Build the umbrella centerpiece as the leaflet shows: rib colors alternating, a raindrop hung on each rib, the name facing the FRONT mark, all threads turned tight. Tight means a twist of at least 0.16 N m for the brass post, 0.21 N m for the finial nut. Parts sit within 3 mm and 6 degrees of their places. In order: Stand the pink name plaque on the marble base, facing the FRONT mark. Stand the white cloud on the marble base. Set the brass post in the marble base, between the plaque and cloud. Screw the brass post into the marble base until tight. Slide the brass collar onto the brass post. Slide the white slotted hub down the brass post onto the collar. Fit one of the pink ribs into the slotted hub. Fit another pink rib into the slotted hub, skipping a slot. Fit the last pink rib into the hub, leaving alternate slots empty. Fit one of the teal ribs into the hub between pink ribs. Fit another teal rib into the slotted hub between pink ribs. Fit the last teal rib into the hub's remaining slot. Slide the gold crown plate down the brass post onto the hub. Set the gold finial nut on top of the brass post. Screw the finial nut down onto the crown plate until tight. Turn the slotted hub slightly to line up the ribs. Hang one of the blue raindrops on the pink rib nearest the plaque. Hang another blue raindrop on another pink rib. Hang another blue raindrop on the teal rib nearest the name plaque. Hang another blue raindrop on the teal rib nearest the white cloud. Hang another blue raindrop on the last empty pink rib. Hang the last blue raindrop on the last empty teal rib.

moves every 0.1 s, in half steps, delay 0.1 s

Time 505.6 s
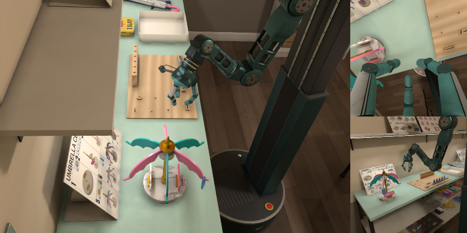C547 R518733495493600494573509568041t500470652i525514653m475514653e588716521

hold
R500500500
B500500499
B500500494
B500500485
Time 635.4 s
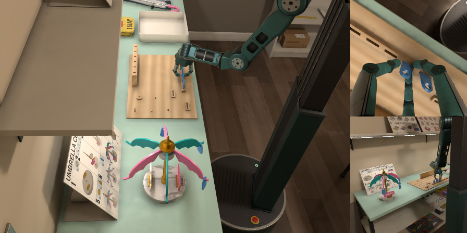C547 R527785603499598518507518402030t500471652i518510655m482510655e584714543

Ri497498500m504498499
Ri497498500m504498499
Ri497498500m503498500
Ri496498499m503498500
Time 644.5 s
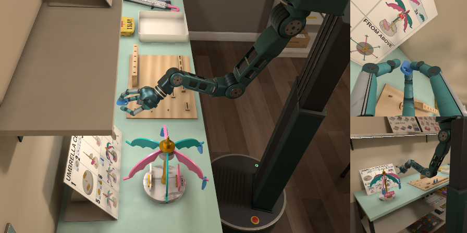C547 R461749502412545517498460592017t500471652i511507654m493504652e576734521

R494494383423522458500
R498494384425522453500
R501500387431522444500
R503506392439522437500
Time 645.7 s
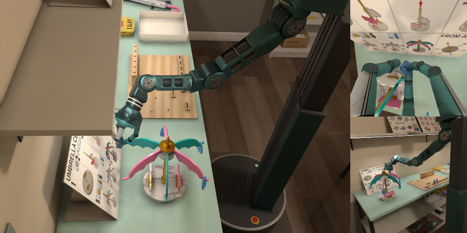C547 R465755456477595479538529588017t500471652i511507654m493504652e547708505

R504504501500496506500
R511504500502494512500
R516504498502492516500
R516502498501490515500
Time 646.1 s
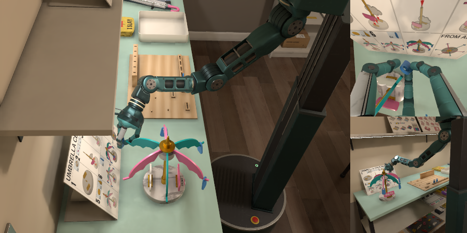C547 R466755457473594479534530589017t500471652i511507654m493504652e549711506

R514504497501494508500
R511504496
R512504493
R514504493500500500500
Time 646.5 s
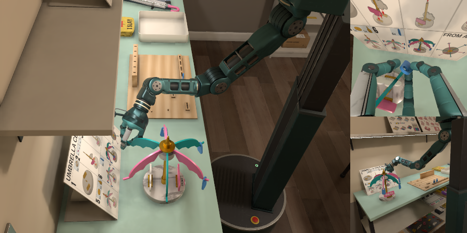C547 R469756456469592478529532590017t500471652i511507654m493504652e553716506

R516504492
R516506492
R511506494
R505508496
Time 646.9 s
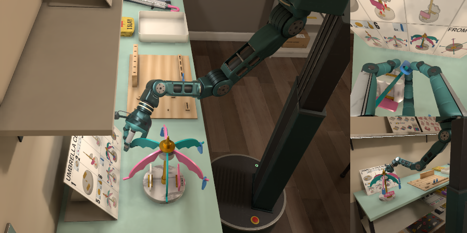C547 R472757454468592478529532590017t500471652i511507654m493504652e556718506

hold
hold
hold
Ri503501500m497501500
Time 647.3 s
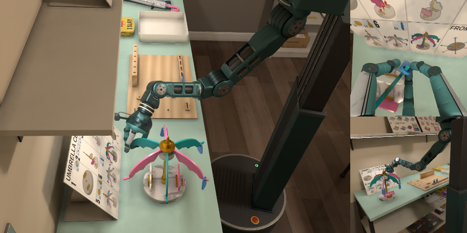C547 R472758454469592478529532590017t500471652i511507654m493504652e557719506

hold
hold
Ri503501500m497501500
hold
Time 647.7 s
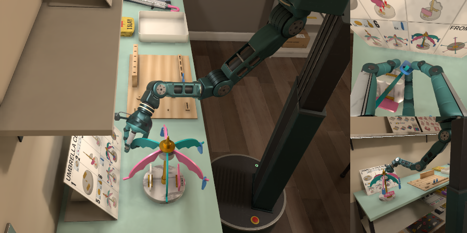C547 R472758454469592478529532590021t500471652i514508654m490506652e557719506

Ri503501500m497501500
Ri503501500
Rm497501500
Ri503501500
Rm497501500
Ri503501500
Rm497501500
R500498500t500503500i504502499m491505501
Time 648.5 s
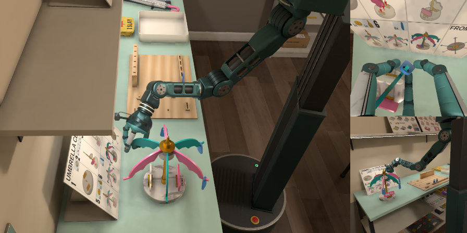C547 R472758454469592478529532590028t500471653i519511654m486508652e557719506

R502484499t500500499i506504499m489506501
R506466498t500499500
R509442497501498502500
R511426502505496509500
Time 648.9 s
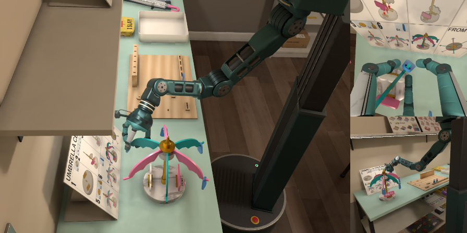C547 R473753454469592478529532590040t500471652i524514653m476514653e557719506

R506434534520490531500
R498458571537482555500
R493482598551476564500
R492494607559474564500
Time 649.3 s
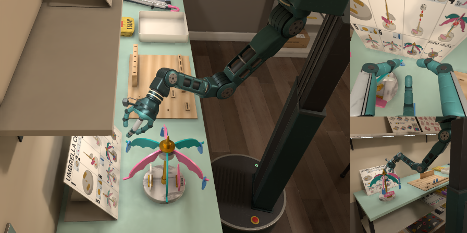C547 R473742463446584489513521597042t500470652i525515653m475515653e561723507

R493502611568474558500
R499506613574474552500
R504506616578472546500
R506508617580472539500
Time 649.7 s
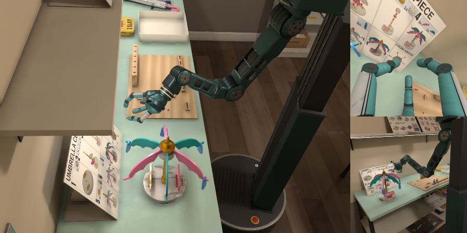C547 R471741486418556510495474597042t500470652i525515653m475515653e573732514

R511508617584472531500
R517510617587472524500
R523512617589470517500
R527514616589470510500
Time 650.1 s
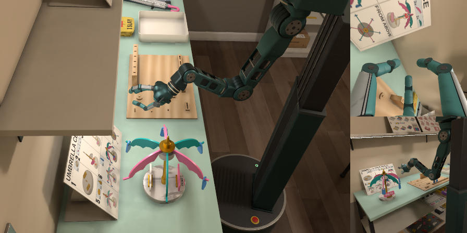C547 R474742511405528516488423563042t500470652i525515653m475515653e585738522

R532516616588470502500
R535518615590470495500
R541520613589468487500
R547522611586468479500
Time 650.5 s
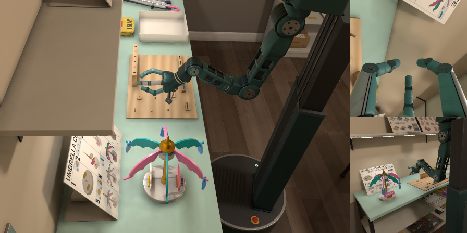C547 R480745534402520509481402503042t500470652i525515653m475515653e594740527

R553524606583468470500
R557524603579466465500
R559526598576464457500
R561530593571464451500
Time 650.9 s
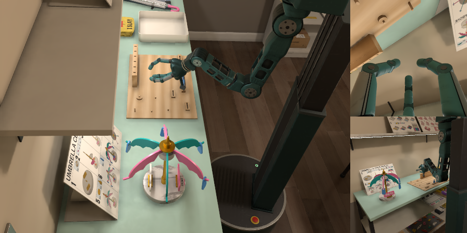C547 R492751556407537500469423444042t500470652i525515653m475515653e599741530

R561530586565464444500
R564532581558462438500
R565534574552462432500
R566536570545460426500
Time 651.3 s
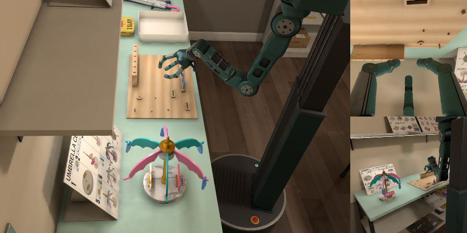C547 R506758573429571502467470410042t500470652i525515653m475515653e597741533

R563536562538460422500
R558536555528460420500
R552536545518464421500
R545532537510468428500
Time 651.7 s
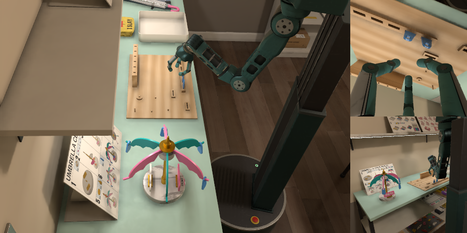C547 R520767586475596508489505401042t500470652i525515653m475515653e589738537

R534526524505476445500
R522516513502484465500
R510508505500494483500
hold
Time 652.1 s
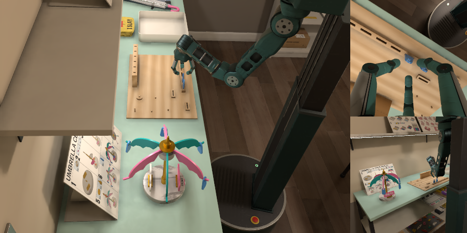C547 R527772590508599510507509401042t500470652i525515653m475515653e582736541

hold
hold
hold
R498516501501498502500
R498530501
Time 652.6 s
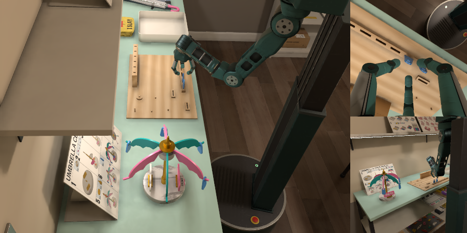C547 R527772591509599510506509401042t500470652i525515653m475515653e581735541

R500540500500498500500
R501538502
R503538501
R504534501
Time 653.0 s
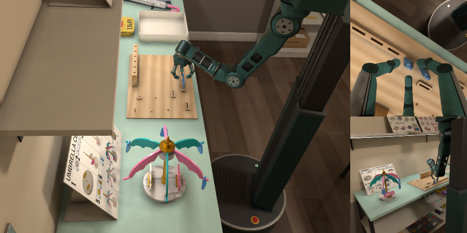C547 R527780591508599510508509401042t500470652i525515653m475515653e583736540

R504528499
R502522499
R500512500
hold
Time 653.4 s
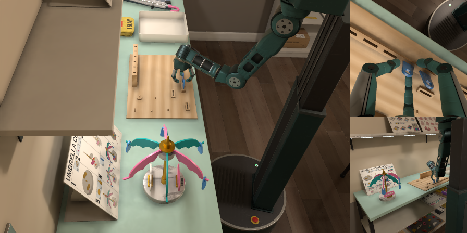C547 R528785591508599510508509401042t500470652i525515653m475515653e584736540

R500500500
hold
R500500500i497499501m503499501
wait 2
Ri497499501m503499501
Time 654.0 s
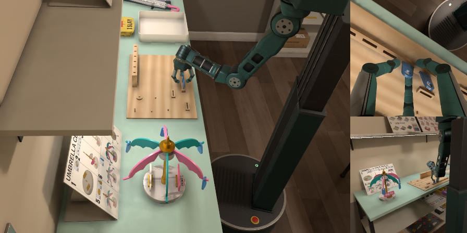C547 R528785591508599510508510401039t500470652i524514654m477514654e584737540

hold
Ri497499501m503499501
hold
Ri497499500m503499500
Ri497499500m503499500
hold
Ri497499500m503499500
Ri497498500
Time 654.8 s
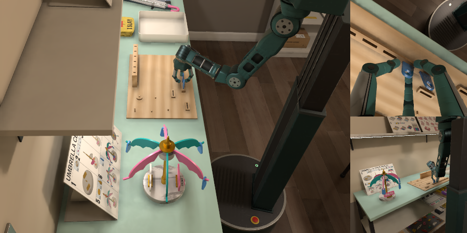C547 R528785591508599510508510401032t500470652i519511655m481511655e584737540

Rm503498500
Ri495497498m505497498
Ri496498499m503498500
Ri496498499m503498499
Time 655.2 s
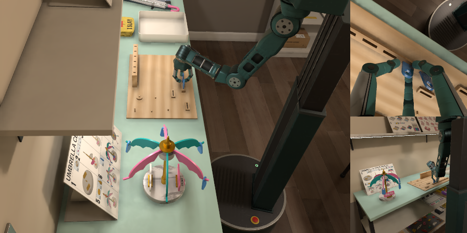C547 R528785591508599510508510401026t500470652i515509654m485508654e584737540

Ri497498500m503498500
Ri497498499m504498499
Ri496498499
Ri496498499m504498499
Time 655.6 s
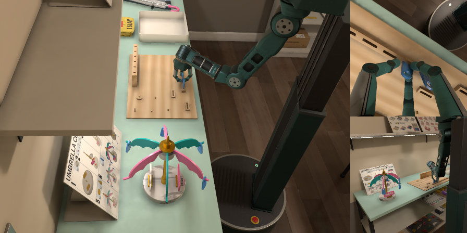C547 R528785591508599510508510401021t500470652i511506654m488507654e584737540

Ri496498499
Ri496498499m504498499
Ri495497498m505497498
Rm506497497
Ri494497497
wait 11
Rm501500499
hold
hold
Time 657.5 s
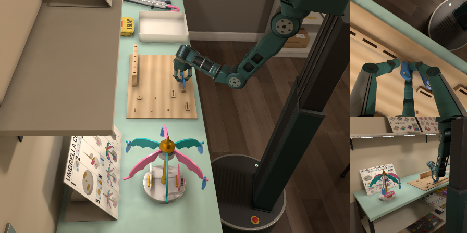C547 R528785591508599510508510401020t500470652i509505654m488507654e584737540

Ri494497497
hold
hold
Rm501499499
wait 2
R500490500
R500478500i494497497
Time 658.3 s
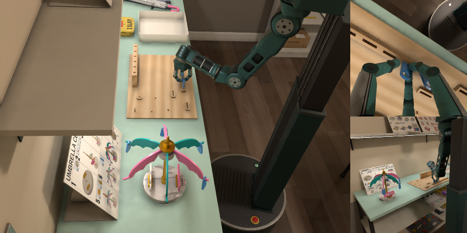C547 R528785591508599510508510401020t500470652i509505653m487508654e584737540

R498460501
R498450501
R500454500i497498498
R500468500i499499499
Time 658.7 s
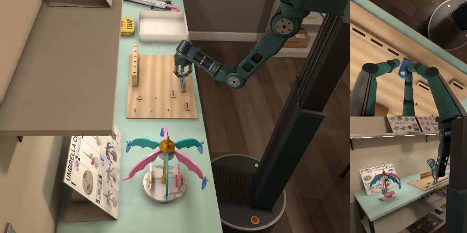C547 R528777591508599510508510401017t500470652i505503652m487508654e583736540

R500484500i501501500
Ri503502501
Ri504502502
Ri504502502
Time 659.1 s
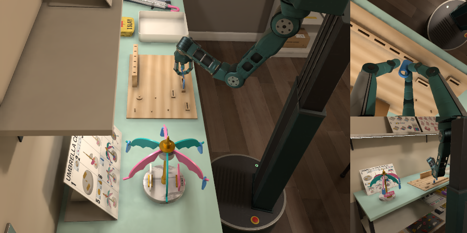C547 R528774591508599510508510401019t500470652i507504652m487507654e582736541

R498500501i502501501
R492494507500498500500i499499500m500500499
R482486515501496502500i498499499
R468464524500490506500
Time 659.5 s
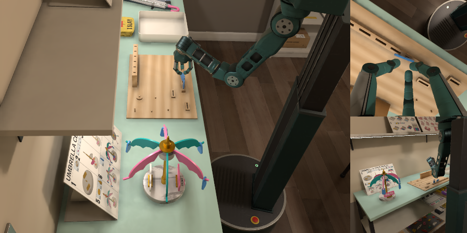C547 R527773592508599510509510401019t500470652i509505653m488507653e582736541

R462442529501482508500
R484418514502474512500
R514406491503470514500
R544416469502474512500
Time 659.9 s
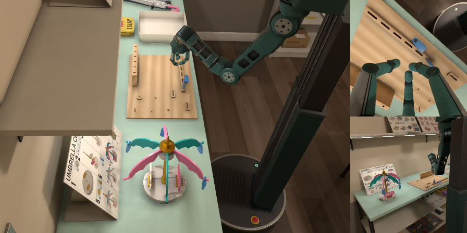C547 R522760595500599512522512403019t500470652i508505653m488507653e578733544

R555438459501480508500
R546464464499488504500
R530482476501494502500
R513494489500498500500
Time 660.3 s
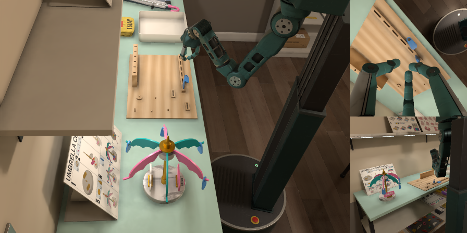C547 R531749589492599513533515407019t500470652i508505653m488507653e585737541

hold
hold
hold
R502500499 B500500499
B500500494
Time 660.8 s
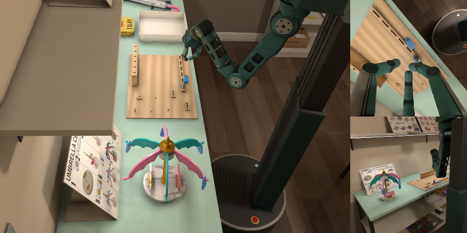C547 R532748588492599513533514407019t500470652i508505653m488507653e586737540

B500500485
B500500472
R501500502 B500500460
B500500450
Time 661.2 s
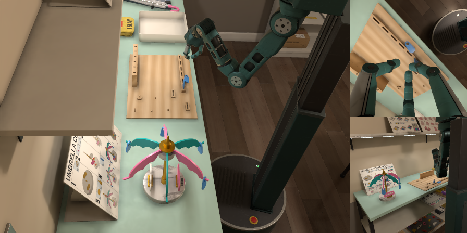C547 R536748593493599513528514405019t500470652i508505653m488507653e587737542

R502500504 B500500441
B500500433
B500500426
B500500422
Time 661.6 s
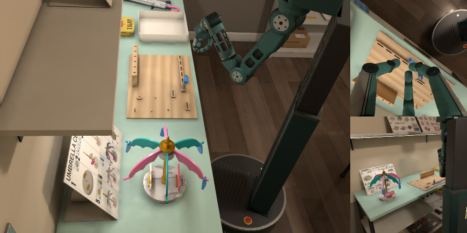C547 R549748608495599514512514402019t500470652i508505653m488507653e591737549

B500500418
B500500416
B500500415
B500500417
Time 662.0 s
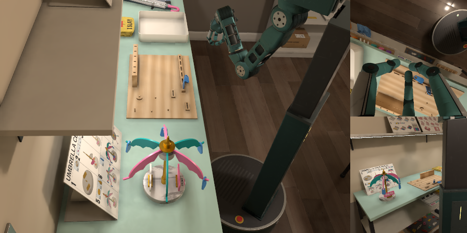C547 R571748625499599515488514402019t500470652i508505653m488507653e598737558

B500500421
B500500426
B500500432
B500500440
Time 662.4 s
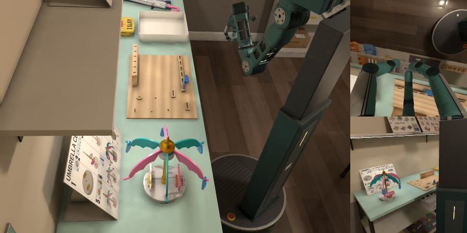C547 R595748636502599514467514407019t500470652i508505653m488507653e606737564

B500500449
B500500460
R498500499 B500500470
B500500482
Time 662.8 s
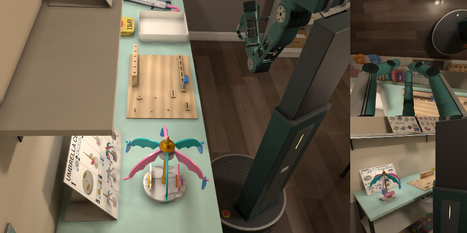C547 R611748640504599514455514412019t500470652i508505653m488507653e613737568

B499500493
R496500499 B494500500
B485500501
B474500501
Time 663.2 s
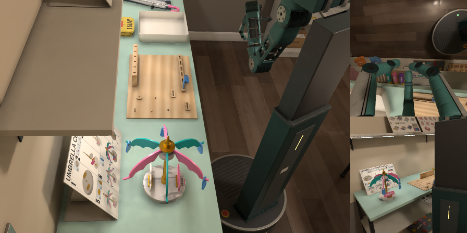C547 R614749639504599514453514413019t500470652i508505653m488507653e615737567

R504496495 B464500500
B455500500
B447500500
B440500500
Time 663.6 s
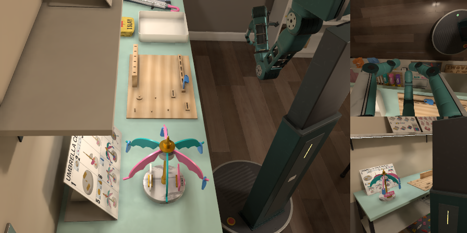C547 R622749626504599514453514413019t500470652i508505653m488507653e621737556

B434500500
B430500500
B428500500
B427500500
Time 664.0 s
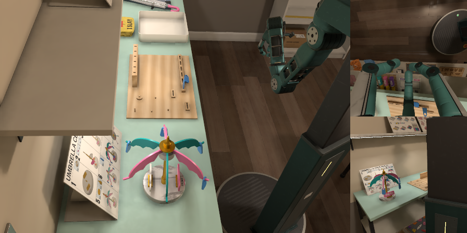C547 R635748602504599514453514413019t500470652i508505653m488507653e635737533

B427500500
B428500501
B431500501
B436500500
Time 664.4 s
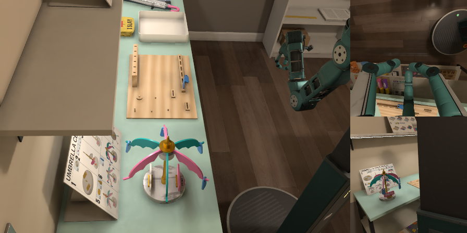C547 R650748577504599514453514413019t500470652i508505653m488507653e650737508

B443500500
B450500500
B458500500
B467500500
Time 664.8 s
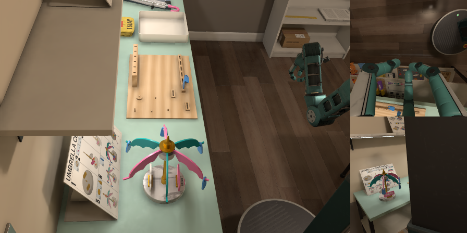C547 R662748557504599514453515413019t500470652i508505653m488507653e662737487

B478500500
B488500500
B497500502
B503500508
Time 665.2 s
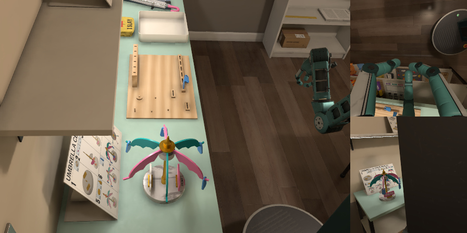C547 R666748549504599514453515413019t500470652i508505653m488507653e667737478

B507500518
B510500528
R498500499 B513500537
B517501546
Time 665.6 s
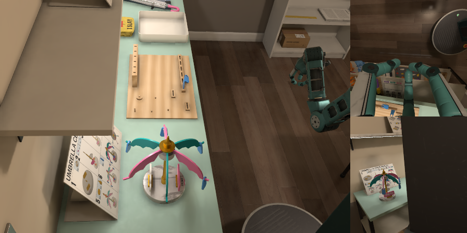C547 R658748551503599514458514410019t500470652i508505653m488507653e664737479

B520501555
B522501562
R497502501 B524501567
R497500498 B527502573
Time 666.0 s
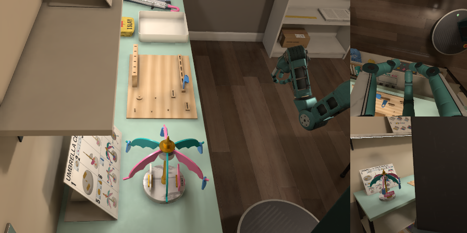C547 R635749553501599515472514405019t500470652i508505653m488507653e653737482

R498498496500498500500 B529502579
B530502583
B531502585
B532503587
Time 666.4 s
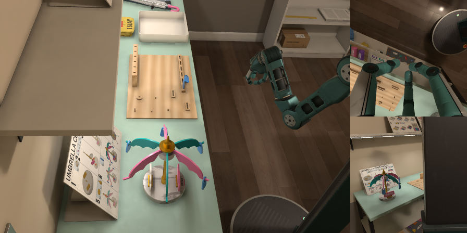C547 R602748547498599514495514401019t500470652i508505653m488507653e636737483

B532503588
B531503586
B531503583
R500500500 B530502581
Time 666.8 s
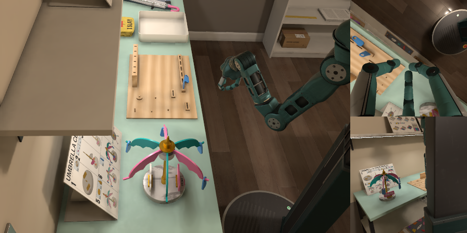C547 R568748534494599513520514403019t500470652i508505653m488507653e618737480

B528502577
B526502573
B525502568
B523502560
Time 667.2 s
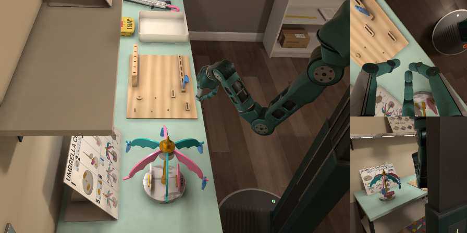C547 R542749516492599512540514410019t500470652i508505653m488507653e602737474

B519501553
B516501544
R504498501 B513501536
B510501527
